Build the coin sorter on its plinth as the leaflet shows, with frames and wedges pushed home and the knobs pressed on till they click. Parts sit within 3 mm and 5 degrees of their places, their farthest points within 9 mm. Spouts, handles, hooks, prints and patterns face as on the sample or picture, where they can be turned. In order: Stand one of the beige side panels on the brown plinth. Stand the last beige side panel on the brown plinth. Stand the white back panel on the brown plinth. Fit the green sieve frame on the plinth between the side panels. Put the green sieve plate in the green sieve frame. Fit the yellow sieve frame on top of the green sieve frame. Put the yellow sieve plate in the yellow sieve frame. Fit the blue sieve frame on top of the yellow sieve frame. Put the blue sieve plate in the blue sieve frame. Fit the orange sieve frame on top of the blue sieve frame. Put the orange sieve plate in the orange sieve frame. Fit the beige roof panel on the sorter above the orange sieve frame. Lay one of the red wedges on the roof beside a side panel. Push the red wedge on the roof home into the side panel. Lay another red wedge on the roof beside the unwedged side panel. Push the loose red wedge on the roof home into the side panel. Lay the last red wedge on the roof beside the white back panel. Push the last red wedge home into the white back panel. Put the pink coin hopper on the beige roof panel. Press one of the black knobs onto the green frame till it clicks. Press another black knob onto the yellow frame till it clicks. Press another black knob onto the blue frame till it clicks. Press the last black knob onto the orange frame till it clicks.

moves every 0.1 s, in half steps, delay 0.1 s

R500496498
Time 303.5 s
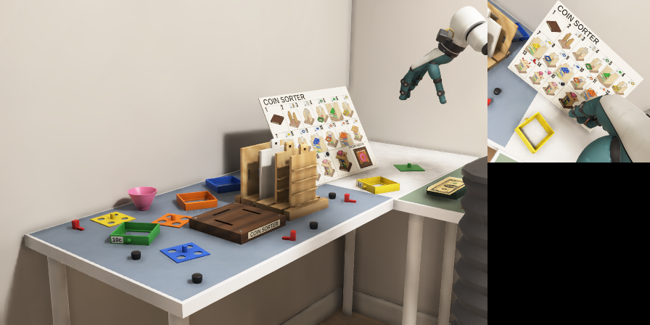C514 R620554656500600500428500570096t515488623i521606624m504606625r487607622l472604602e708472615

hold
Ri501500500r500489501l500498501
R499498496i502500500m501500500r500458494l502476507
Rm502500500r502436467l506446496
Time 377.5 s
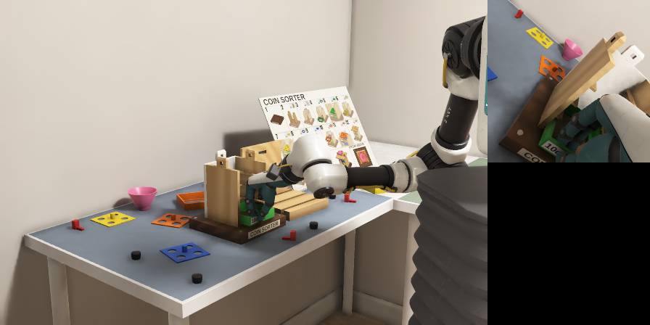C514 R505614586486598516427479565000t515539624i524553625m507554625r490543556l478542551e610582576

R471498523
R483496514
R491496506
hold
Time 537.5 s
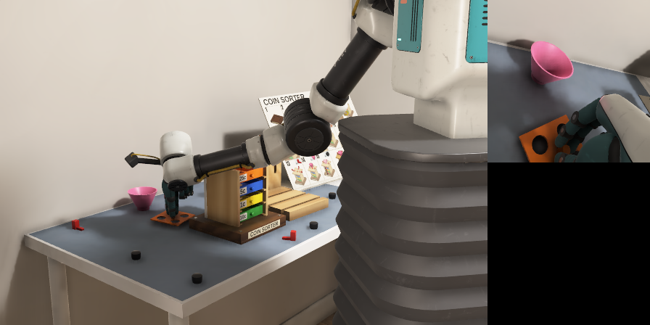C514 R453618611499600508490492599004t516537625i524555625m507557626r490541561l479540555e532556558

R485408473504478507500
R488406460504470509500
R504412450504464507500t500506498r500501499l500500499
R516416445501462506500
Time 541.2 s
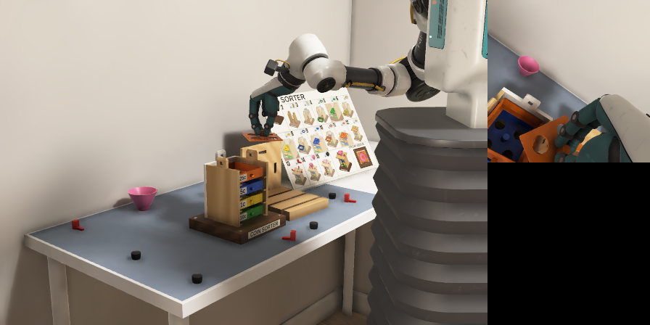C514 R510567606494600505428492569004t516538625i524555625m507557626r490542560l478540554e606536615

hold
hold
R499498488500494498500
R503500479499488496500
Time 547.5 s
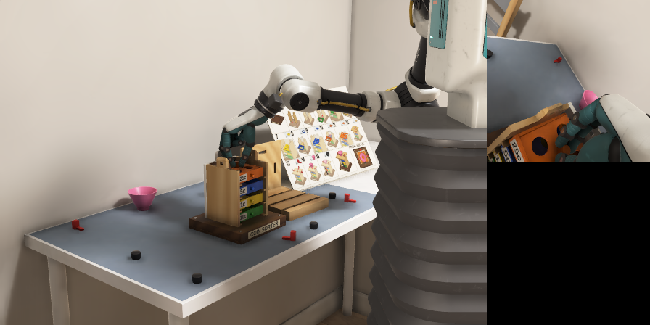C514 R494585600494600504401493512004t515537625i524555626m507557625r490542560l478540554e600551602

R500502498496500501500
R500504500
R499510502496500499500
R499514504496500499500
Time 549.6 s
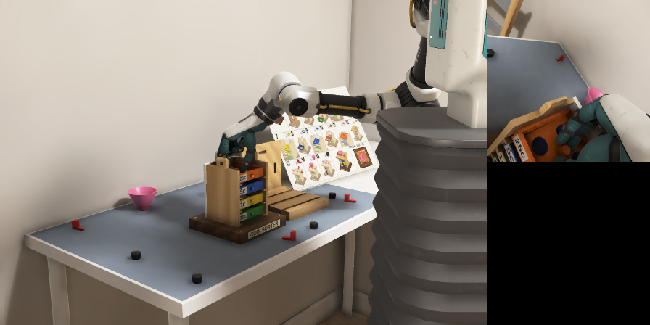C514 R494589601494600499401494512016t515531624i524561625m507563625r490541562l478540556e601551602

R497490497t500501500r500500502l500500502
R499476496r500500502
R502468493r500501502l501499502
R512472489l501499502
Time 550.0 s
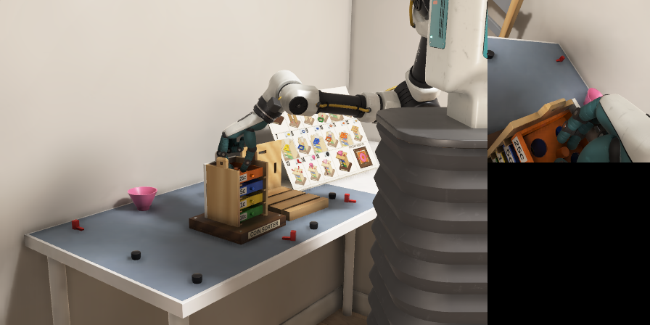C514 R494587601494600499401494512016t515531624i524562625m507562625r490540565l478540558e601550603

R527480475t500501500l500499501
R547488458
R561492444
R568494439l501500500
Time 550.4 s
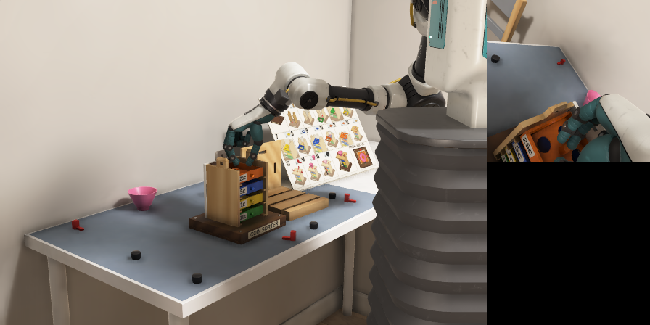C514 R499583596494600500401494512015t515532624i524562625m507562625r490541566l478539559e605546607

R561494444
R546496458
R526498473
hold
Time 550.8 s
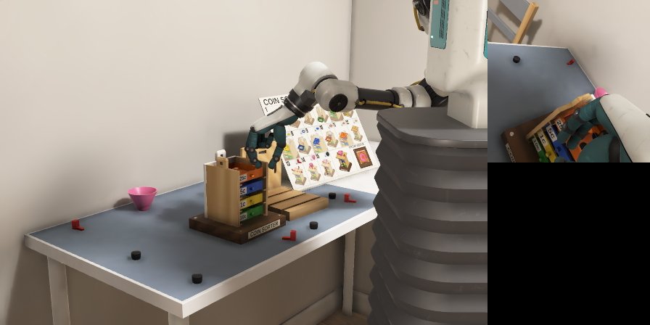C514 R512582586493600500401493512015t515532624i524562625m507562625r490541566l479539559e616547603

hold
hold
R497498497
hold
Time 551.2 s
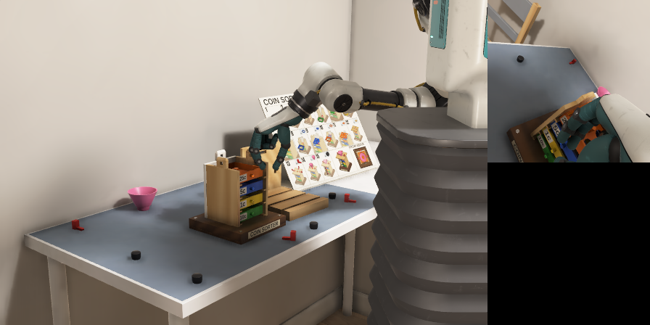C514 R513582585494600499401494512015t515532624i524562625m507562625r490541566l479539559e617547602

Rt500495501i500506502m499496498
Rt499482503i498521504m498485486
Rt500467501i495534501m499482468
Rt500462498i492536496m500487462
Rt501471496i495524495m501495467
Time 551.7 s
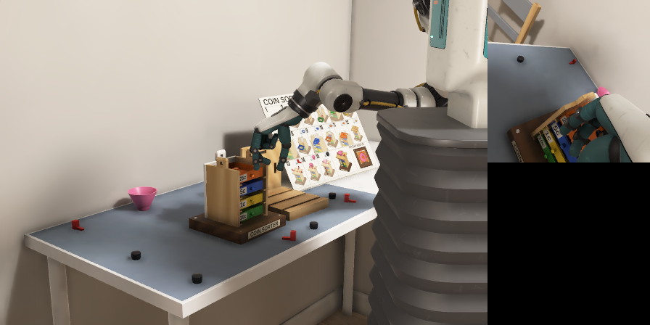C514 R513582585494600499401494512033t514516627i522581629m505548610r490541566l479539559e617548601

Ri496512497m501499483
Ri498504499m501499492
Rm500501495
hold
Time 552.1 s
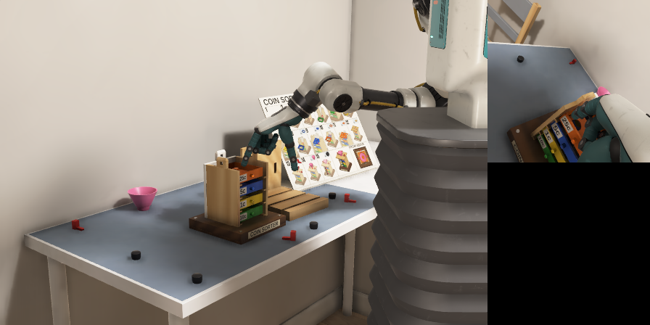C514 R513582585494600499401494512071t515488623i516606624m506543578r490541566l479539559e617548601

Rt500510502i500494502
R499496502506502501500t500517502i500488502
R500490508513502503500
R502484516522504505500t500504500i500489500
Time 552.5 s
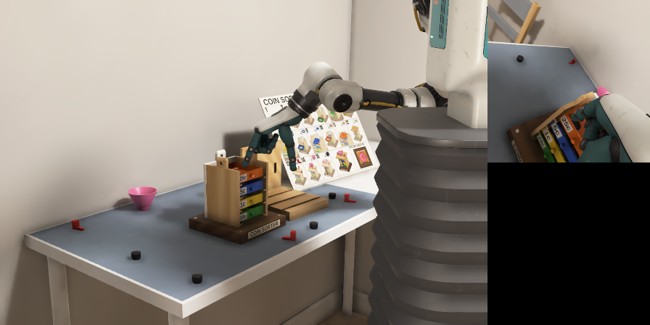C514 R513582585494600501401493513061t515496625i515600625m506544574r490541566l479539559e617548601

R503480522530504505500t500502499i500497499
R502478526536506506500i500497500
R503476530539506507500t500505500i500498500m500500499
R504478534539506509500t500501500i500499500m500499500
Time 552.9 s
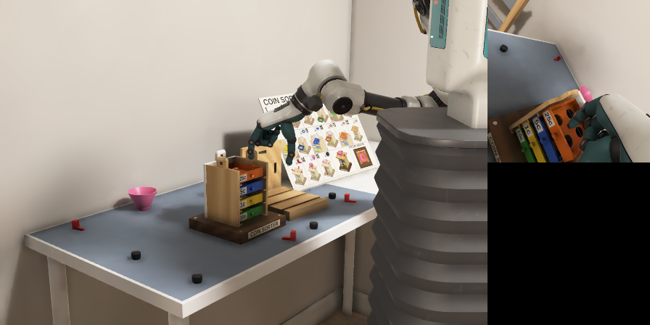C514 R514579591490598520402487514049t515503624i515591625m506544574r490541566l479539559e618554592

R505484540538504512500i500499500
R509490545539504515500
R510494551537504518500
R513496554535502518500
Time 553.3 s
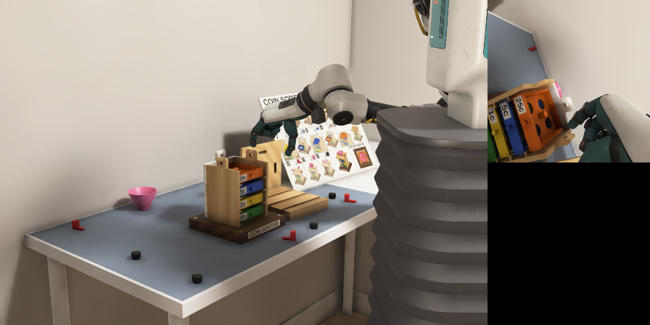C514 R515575600483588545404476512046t516505624i515589625m506543574r490541566l479539559e623555587

R512500557535500518500m500501500
R512506559536496520500
R510512559534494521500
R508516560534490521500
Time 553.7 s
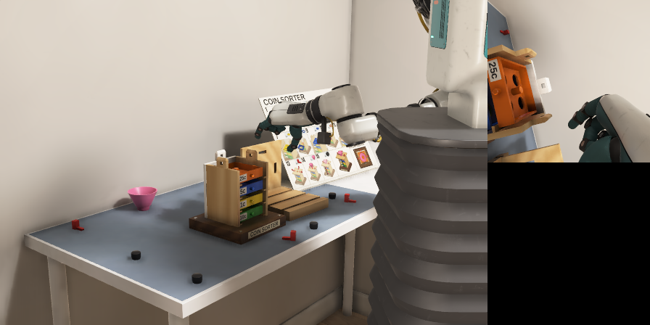C514 R518575615471568567409459503047t516505624i515589626m506544574r490541566l479539559e630538605

R506522560533488519500
R504528559534484514500
R503534555533480509500
R502538551532478503500
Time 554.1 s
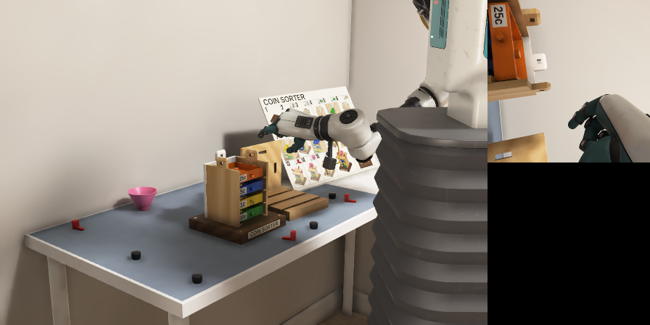C514 R519580628457547577415450483047t516505624i515589626m506544574r490541566l479539559e627529613

R501542547531476499500
R502544545529476493500
R506546542528474487500
R508546541526474481500
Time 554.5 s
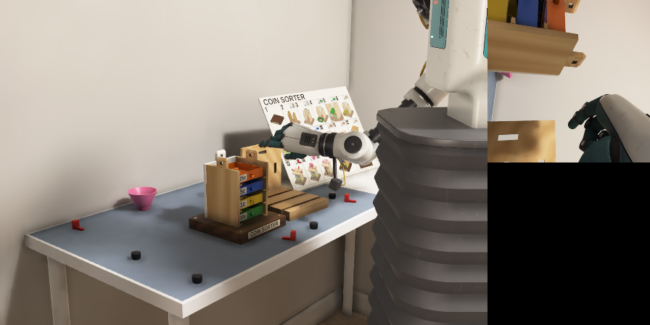C514 R519587637446532578418456462047t516505624i515589626m506544574r490541566l479539559e624528615

R512546540526476479500
R516542541523478478500
R520542542523480476500
R522536542521482474500
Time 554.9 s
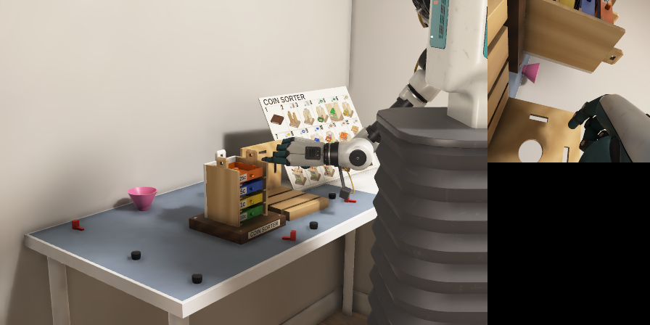C514 R522597646437526573422476442047t516505624i515589626m506544574r490541566l479539559e620527617

R523532538519484477500
R519524528514488482500
R510514518509492487500
R504504507504496493500
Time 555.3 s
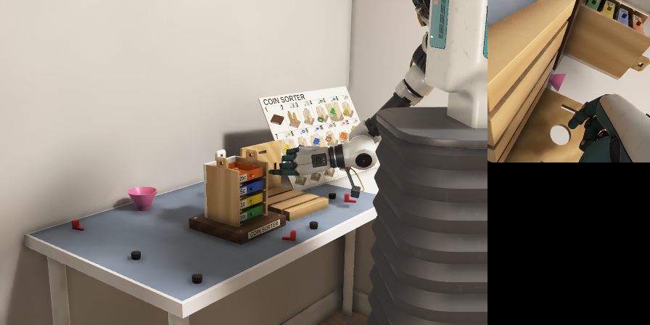C514 R526605654433526569428497431047t516505624i515589626m506544574r490541566l479539559e616525620

hold
R500498498
hold
hold
R487494507
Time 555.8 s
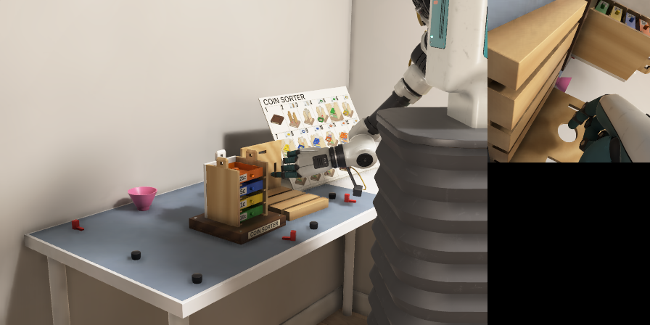C514 R527606655432527569429500430047t516505624i515589626m506544574r490541566l479539559e616525620

R477494516
R473494523
R475494523
R476496520
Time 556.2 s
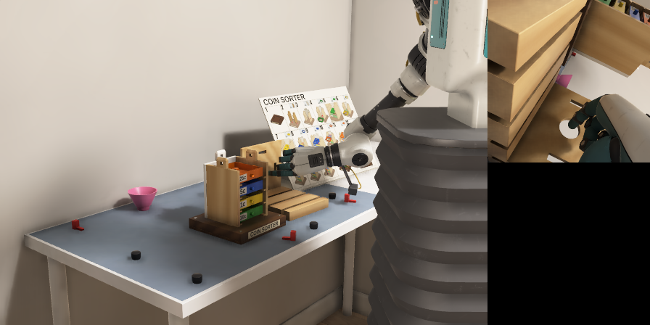C514 R524605658432527568429499430047t516505624i515589626m506544574r490541566l479539559e614526620

R479496517
hold
R496494501
hold
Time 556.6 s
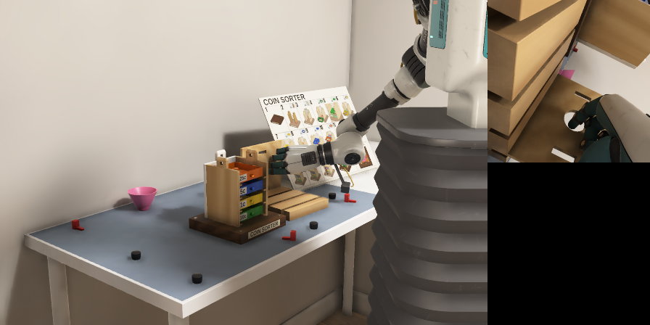C514 R520605662432527568429500430047t516505624i515589626m506544574r490541566l479539559e610528620

Rt500505500i500496500
hold
Ri500496500
Rt500504500i500496500
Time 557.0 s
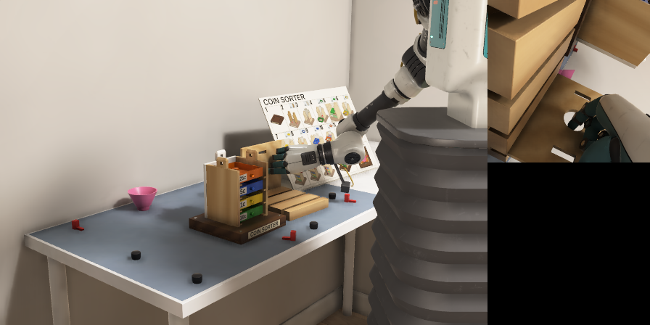C514 R520605662432527569429500430042t516508624i515586626m506544574r490541566l479539559e610528620

Rt500504500i500495500
Rt500504500
Rt500502500i500498500
Rt500509500i500491500m500500498r500500498l500500499
Rt500516499i501485499m500500497r500500497l500500497
Rt500518498i501483498
Rt501518498i502482498m500500497r499500497
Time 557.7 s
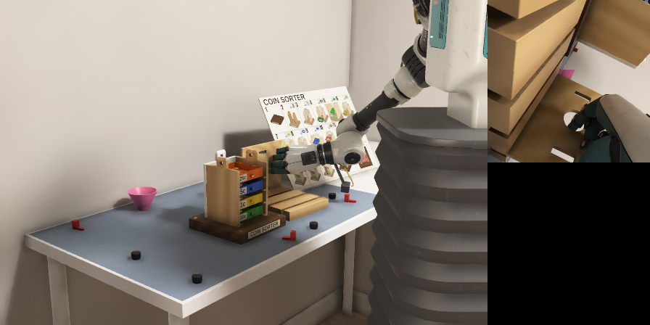C514 R520605662432527569429500430036t515512625i515582626m506544572r491541564l479539557e611528620

Rm500500497r499500497l501501498
Rm500500497l501501498
Rm500500497r500500497l501501498
Rm501500497l500500498
Rm501500497r500501497l500500498
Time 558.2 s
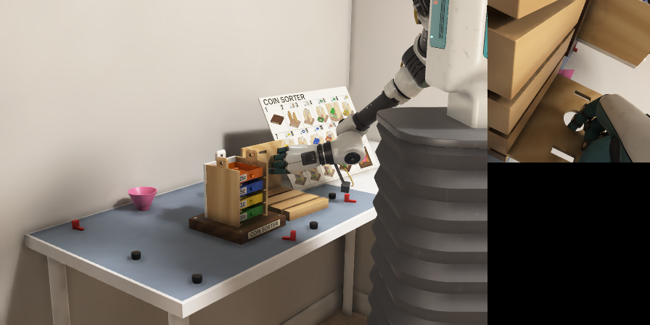C514 R520605662432527569429499430036t515512625i516582626m506544568r490541561l479540555e611528620

hold
Rm500500497r500501498l500501498
hold
hold
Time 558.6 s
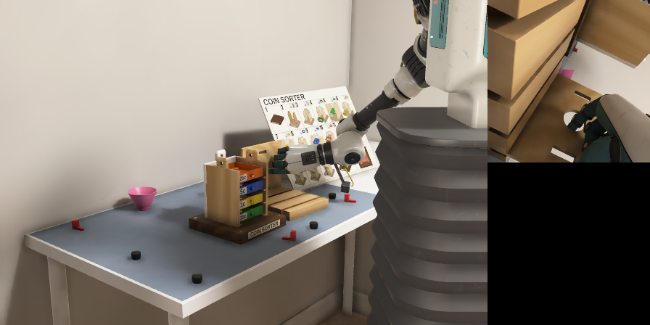C514 R520605662432527569429499430036t515512625i516582626m507544565r490541558l479541552e611528620

R499478496m500501499r500501499l500501499
R499460496
R497440495
R493432489500502502500
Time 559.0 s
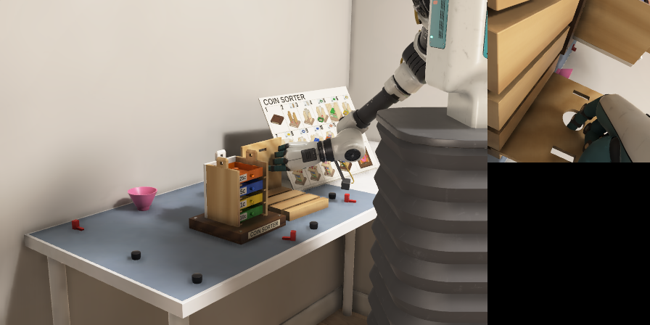C514 R520602662433527569429500430036t515512625i516582626m507545563r490542557l478542551e611524622

R482436469498508507500
R470448445496514509500
R459450425493522514500
R452446413492528516500
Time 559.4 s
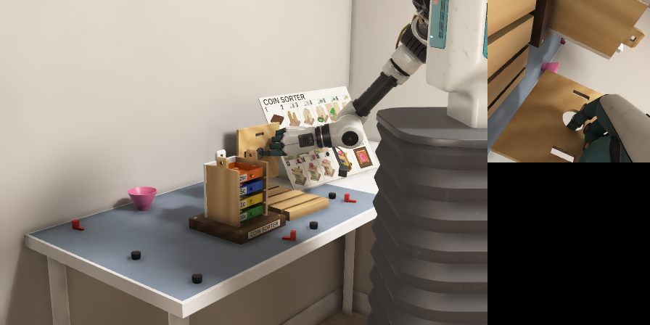C514 R516589655436526572424495435037t515512625i516582626m507545563r490542556l478542551e611513626

R449440409492530518500
R448434412492532518500t502518498i500482498r500501499
R450426421492534516500
R455420433491534514500
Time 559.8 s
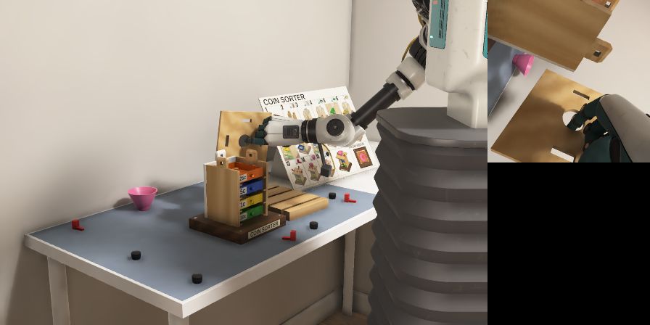C514 R508579640448524582414483451037t515512625i516582626m507545563r490542556l478542551e617523620

R457418442488534511500
R457420451486534510500
R458426461484534504500
R461436468481532498500
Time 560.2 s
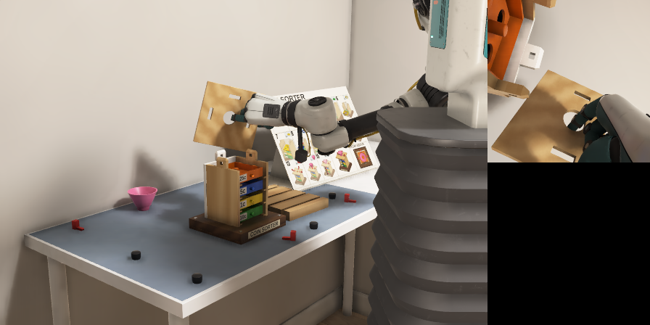C514 R500564628467529590407472475037t516512625i515582626m507545563r490543556l478542551e615547603

R461448474475528492500
R462458478472522488500
R460470481472516484500
R461480485469510481500
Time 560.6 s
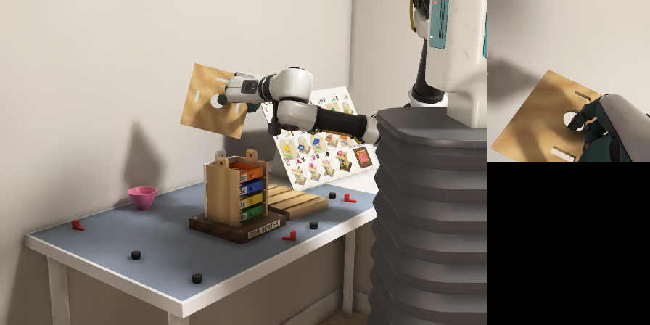C514 R492553623489548587403476501037t516512625i515582626m507545563r490543556l478542551e591564582

R464488486468506479500
R466492488468502477500
R468496487470496476500
R470498487470490478500
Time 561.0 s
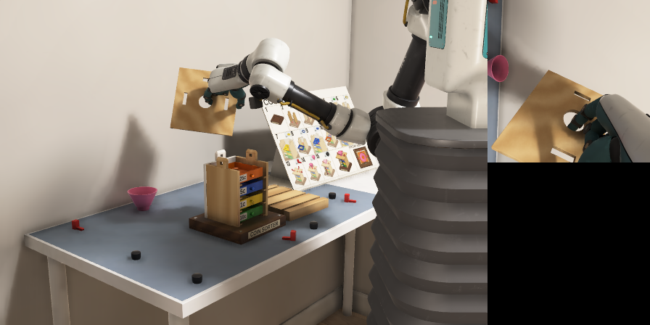C514 R485552620500565576401490508037t516512625i515582626m507545563r490543556l478542551e576563579

R472500488470488478500
R473502490470486478500
R477504489470486478500
R483504490471484480500
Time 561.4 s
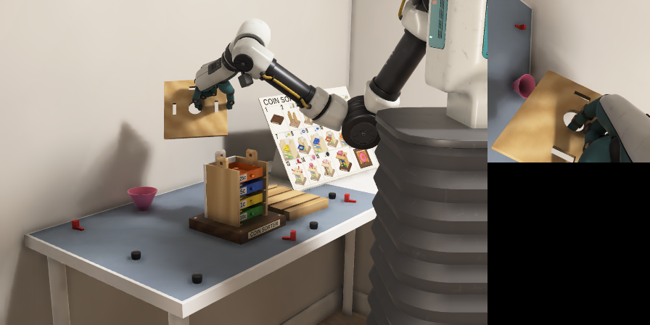C514 R479554617506579561400508501037t516512625i515582626m507545563r490543556l478542551e564557583

R491504490471480482500
R498506490472478484500
R502506491472478486500
R504506491472478486500
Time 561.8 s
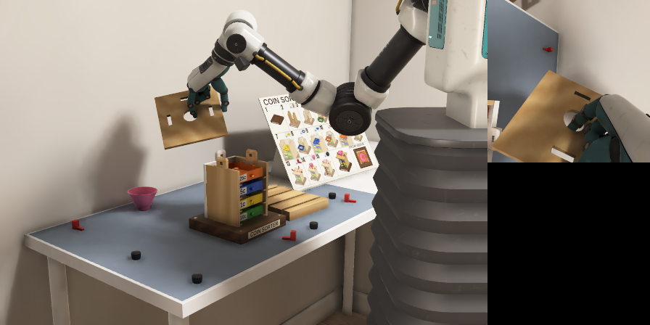C514 R477556615511588545403520485037t516512625i515582626m507545563r490543556l478542551e560550590

R504508491470476487500
R506508490471476489500
R517510492471476489500
R529512493471476491500
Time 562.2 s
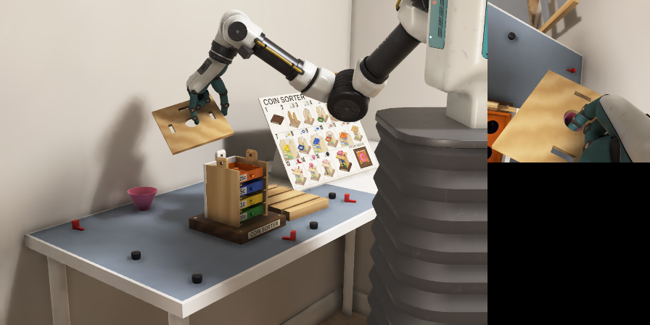C514 R478559613514595529410524465037t516512625i515582626m507545563r490543556l478542551e561544599

R542516494470476493500
R550518494468478495500
R554518493467478498500
R556518493467476498500
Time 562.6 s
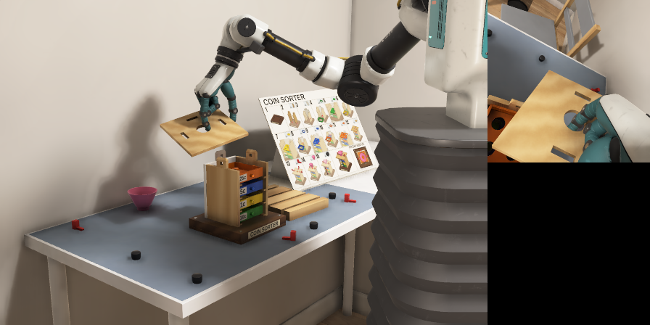C514 R485563612516598511419520446037t516512625i515582626m507545563r490543556l478542551e570536611

R554520493466476496500
R552520494468478495500
R544518496472482496500
R536518495479486497500
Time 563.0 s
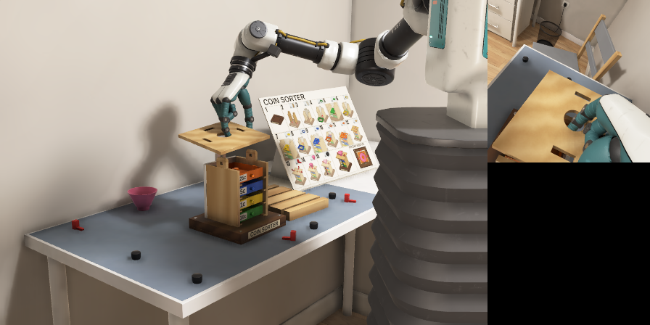C514 R496567610519598492429508430037t516512625i515582626m507545563r490543556l478542551e580526621

R522524497485490499500
R512526497
R505518497498498499500
Rt500518497
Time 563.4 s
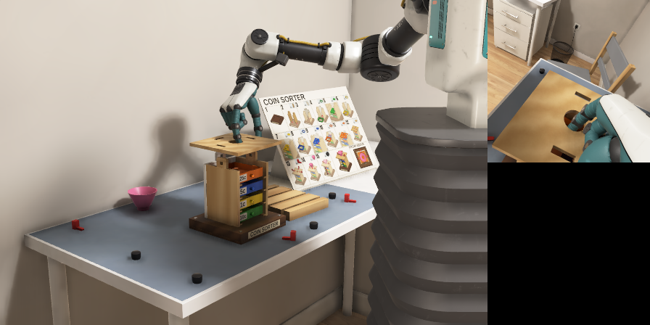C514 R501573610521596483435500424037t516512625i515582626m507545563r490543556l478542551e583525622

R501498496500500500500
hold
hold
R502504500499500502500
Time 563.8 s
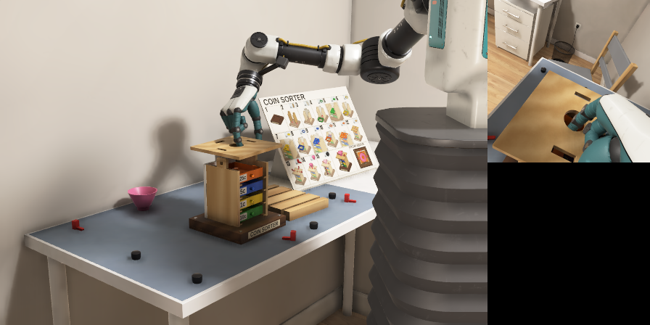C514 R501574609521596483435501424036t516512624i515582626m507545563r490543556l478542551e583526621

R504512499497498503500
R504514499
R501512498
R500508498500500502500
